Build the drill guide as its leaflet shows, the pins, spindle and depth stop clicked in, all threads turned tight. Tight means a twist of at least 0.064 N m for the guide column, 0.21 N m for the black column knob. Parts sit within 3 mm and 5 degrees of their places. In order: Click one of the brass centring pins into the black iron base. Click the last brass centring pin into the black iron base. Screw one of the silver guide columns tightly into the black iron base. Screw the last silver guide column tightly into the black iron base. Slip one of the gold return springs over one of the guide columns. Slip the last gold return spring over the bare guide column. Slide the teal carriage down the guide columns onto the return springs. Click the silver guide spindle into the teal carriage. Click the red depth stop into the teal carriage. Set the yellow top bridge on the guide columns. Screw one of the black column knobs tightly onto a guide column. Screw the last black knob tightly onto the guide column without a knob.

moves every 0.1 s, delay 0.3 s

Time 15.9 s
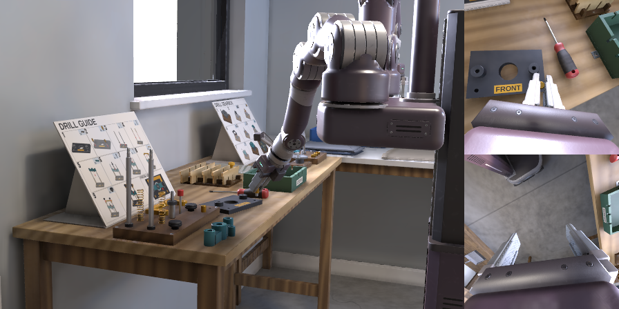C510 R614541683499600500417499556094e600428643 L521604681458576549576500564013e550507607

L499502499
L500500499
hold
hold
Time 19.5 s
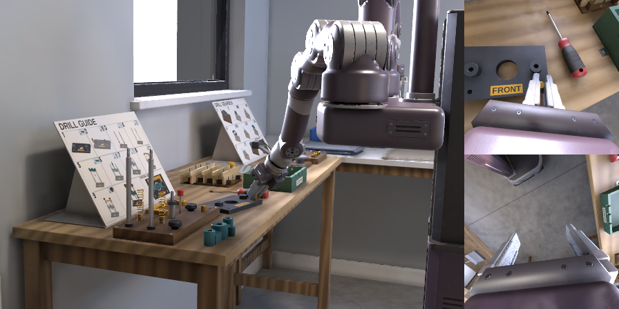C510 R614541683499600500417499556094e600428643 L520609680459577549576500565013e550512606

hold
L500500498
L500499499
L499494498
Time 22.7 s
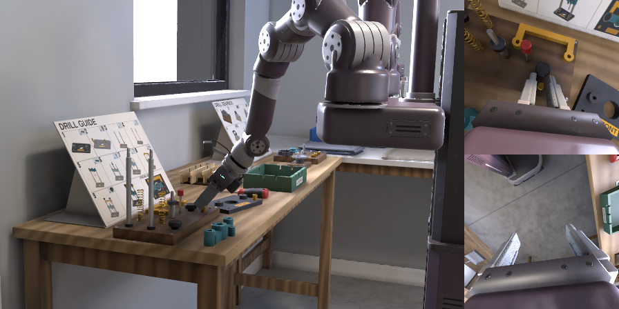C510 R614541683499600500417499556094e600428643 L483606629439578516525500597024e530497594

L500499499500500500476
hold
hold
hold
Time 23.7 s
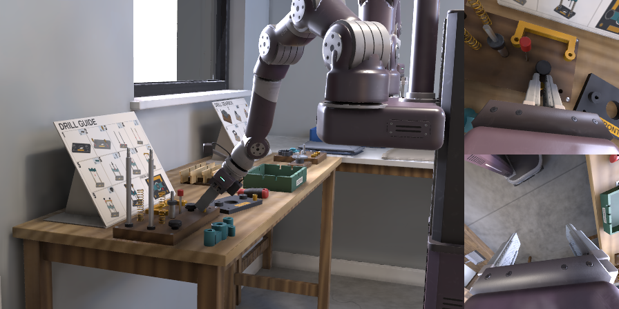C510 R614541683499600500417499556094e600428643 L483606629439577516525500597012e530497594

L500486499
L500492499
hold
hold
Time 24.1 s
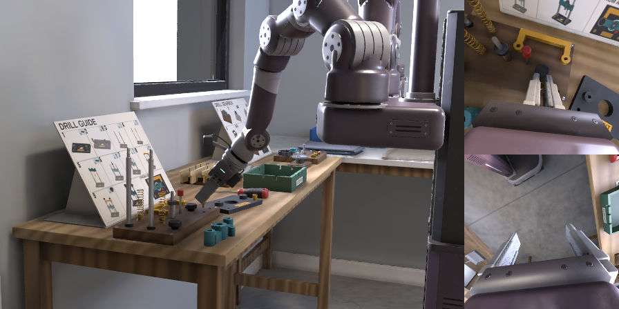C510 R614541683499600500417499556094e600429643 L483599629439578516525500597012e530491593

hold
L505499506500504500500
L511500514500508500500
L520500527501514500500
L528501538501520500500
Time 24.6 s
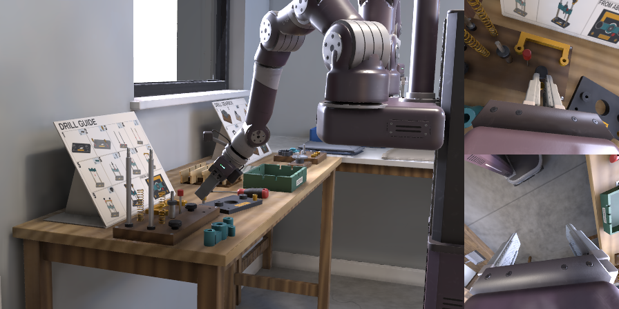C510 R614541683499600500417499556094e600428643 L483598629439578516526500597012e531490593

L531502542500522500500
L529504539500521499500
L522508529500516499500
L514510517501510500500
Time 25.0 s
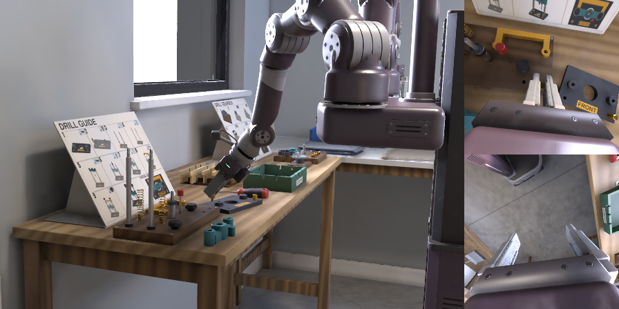C510 R614541683499600500417499556094e600429643 L491599642444577529547501588012e536493596

L507508508501505500500
L502505502
L500502499
hold
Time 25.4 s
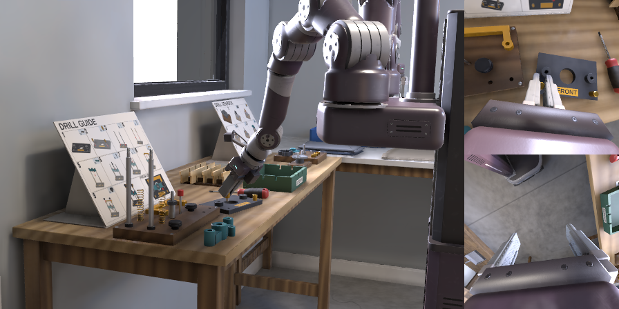C510 R614541683499600500417499556094e600428643 L499602653451578540563500577012e538497597

hold
hold
L500501499
L501502499
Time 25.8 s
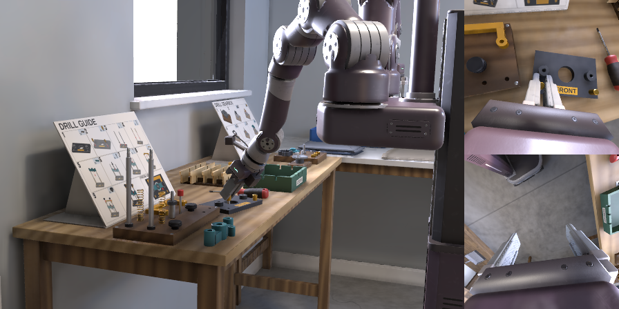C510 R614541683499600500417499556094e600428643 L500603654451578540564500577012e538498597

L501504499
L501504499
L501504499
hold
L500501499
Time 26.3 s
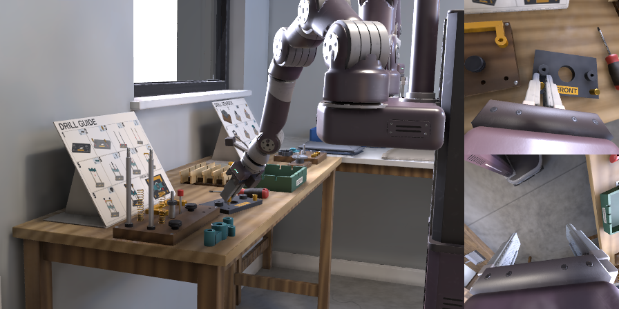C510 R614541683499600500417499556094e600428643 L500605654451578540564500577012e538500598

hold
hold
hold
hold
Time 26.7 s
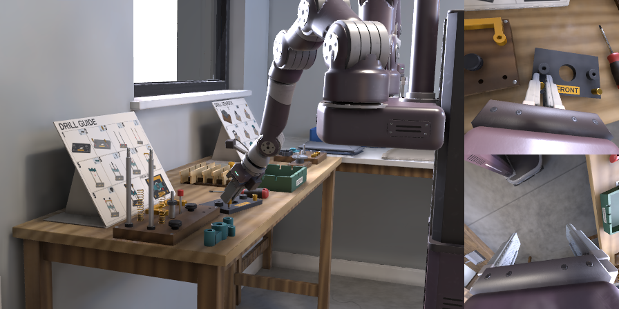C510 R614541683499600500417499556094e600428643 L500606654451578540564500577012e538501598

L500500499
L500502499
L500504499
L500504499
L500505499
L500505499
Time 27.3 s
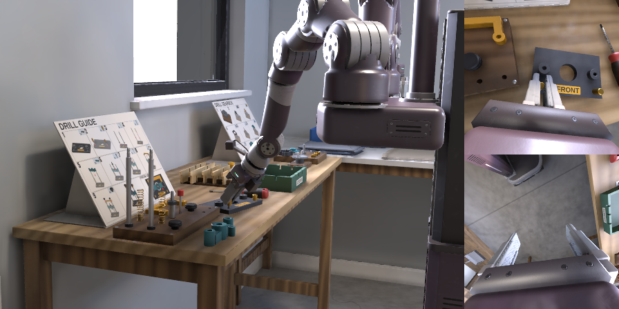C510 R614541683499600500417499556094e600428643 L500607653451578540564500577012e538502598

hold
hold
L500504500
L500505500
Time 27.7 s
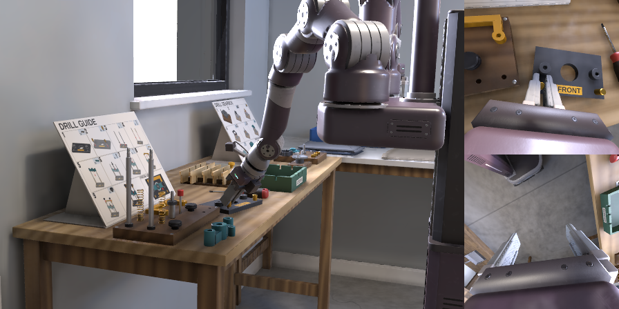C510 R614541683499600500417499556094e600428643 L500608653451577540564500577012e538503598

L500507500
L499509500
L499510500
L499509500
L499509500
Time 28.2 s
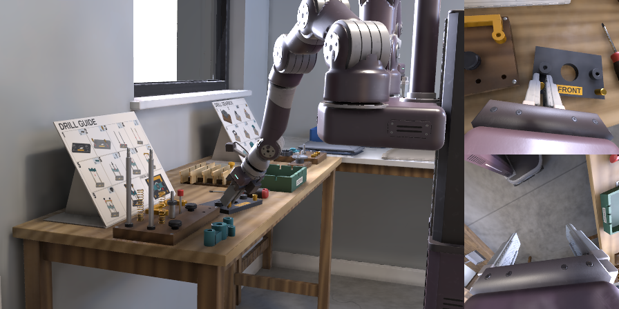C510 R615541683499600500417499555094e600429643 L500608653451577540564500577012e538504598

hold
L499510500
hold
hold
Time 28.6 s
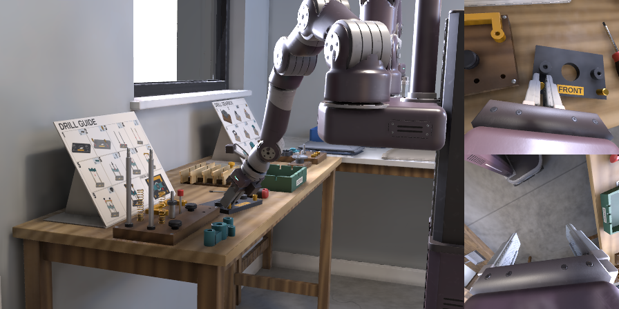C510 R615541682499600500417499555094e600429643 L500609653450577540564500577012e538505598

L499508500
L499506500
L500503499
L500500499
L501498499
L501497499
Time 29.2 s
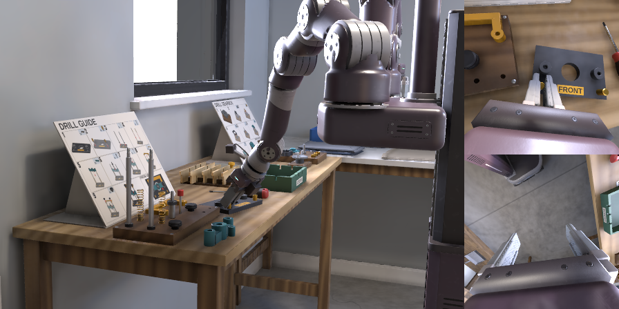C510 R614541683499600500417499556094e600429643 L500609653451577540564500577012e538504598

hold
hold
hold
L501496499501500500516
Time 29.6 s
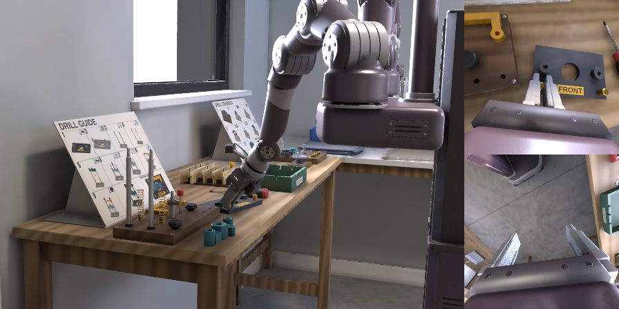C510 R614541683499600500417499556094e599429642 L500609654451578540564500577012e538504598

hold
hold
hold
L500497497
L500491496
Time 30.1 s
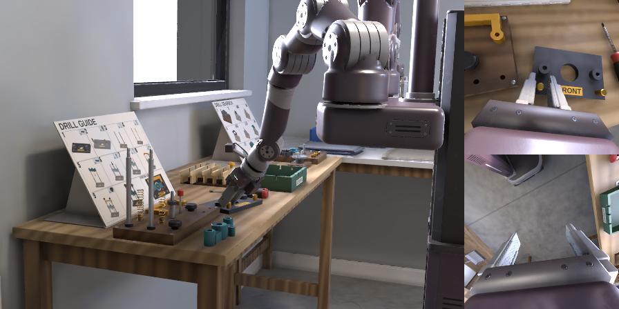C510 R614541683499600500417499556094e600428643 L500608654451577541564500577028e538503598

L501481487499498499500
L503472474498494497500
L504469460496486492500
L504472451492475486500
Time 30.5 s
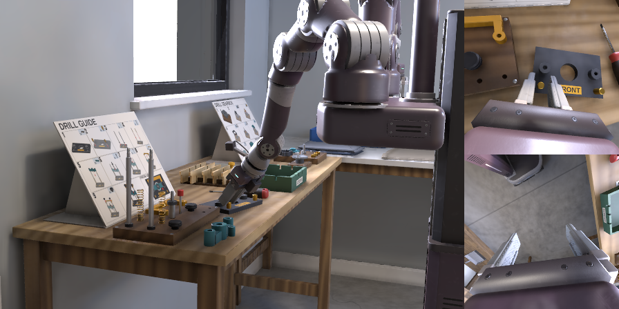C510 R614541683499600500417499556094e600428643 L500606653451577540564500577028e538498597

L503480455490469481500
L501488468492470480500
L499494479494472481500
L498495483496472481500
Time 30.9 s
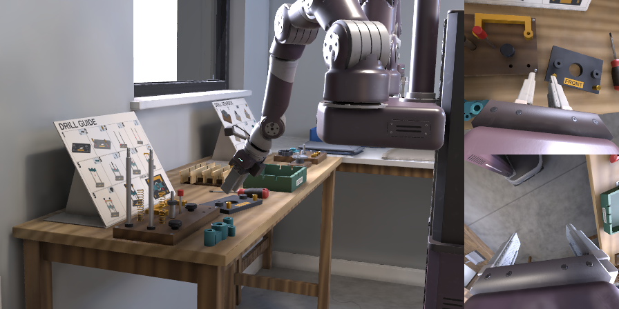C510 R614541683499600500417499556094e600428643 L502593636455587522541498591028e536479595

L497494485499468479500
L496493488501463479500
L493491490503458482500
L489490490504453487500
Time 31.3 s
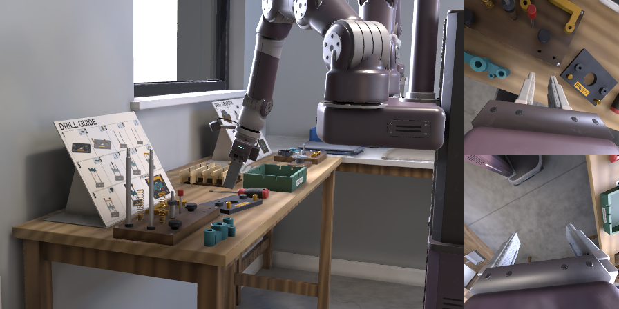C510 R614541683499600500417499556094e600428643 L501590628476597502500498600028e527472596

L486489490503450493500
L485488488502449497500
L485488487501449499500
L485488487500449500500
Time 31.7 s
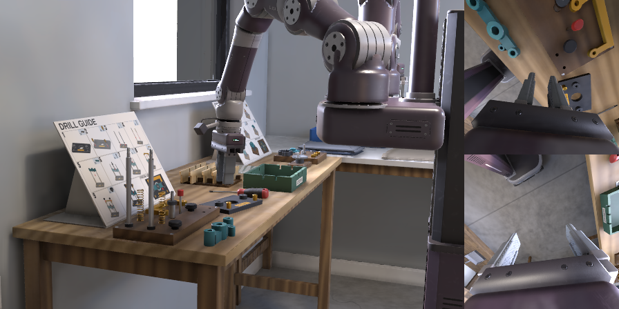C510 R614541683499600500417499556094e600428643 L497586624499600500439499579028e519471591

L484488487500449500500
L484487486500449500500
L484488485500449500500
L484488485500449500500
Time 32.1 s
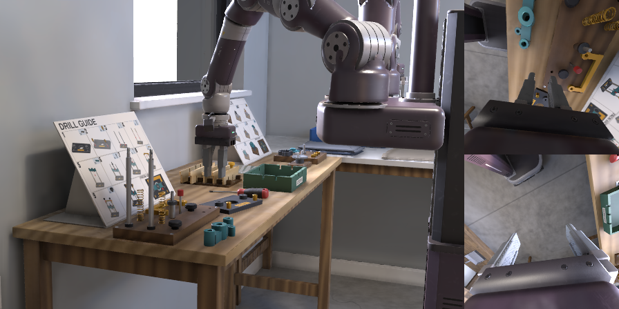C510 R614541683499600500417499556094e600429643 L491582619500600500401500516028e515467586

L485487485500449500500
L485487484500448500500
L485487484500449500500
L486487484500449500500
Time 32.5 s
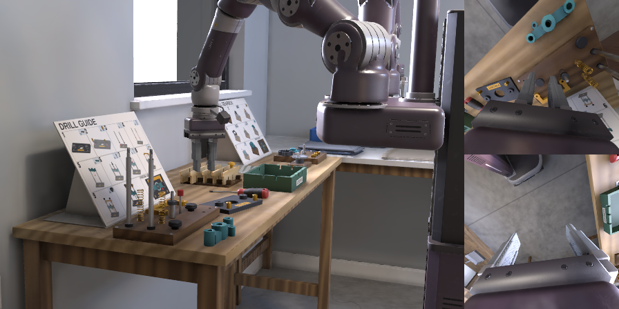C510 R614541683499600500417499556094e600429643 L484576613500600500417500444028e512463581

L485487483500448500500
L485487483500448500500
L486487482500448500500
L486487482500448500500
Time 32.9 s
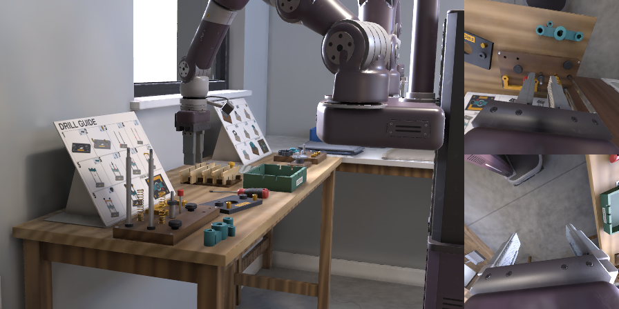C510 R614541683499600500417499556094e600429643 L478571607500600500479500402028e510460575

L487487481500448500500
L487486481500448501500
L487486481500448501500
L488487481500448500500
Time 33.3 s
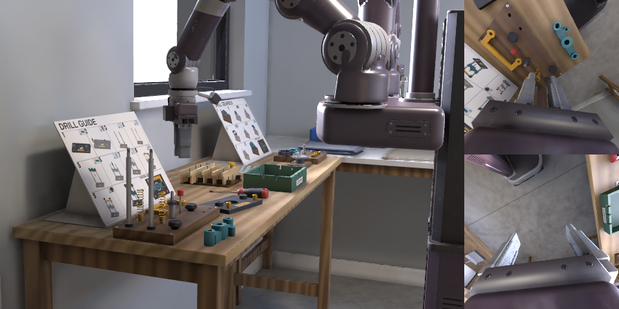C510 R614541683499600500417499556094e600429643 L471566600501600500552500415028e508457570

L488487480500448500500
L488487480500449500500
L487486482500449500500
L483486484500450501500
